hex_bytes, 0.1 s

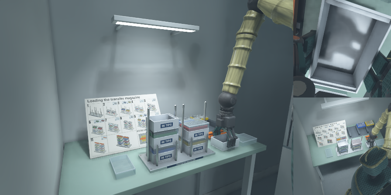R 420 394 813, 1 100 0, 41 0 -91, 81. Base. Camera 423, 0 18 98, 100 0 0

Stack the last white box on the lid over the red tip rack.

8007FD76E800800800636800800800
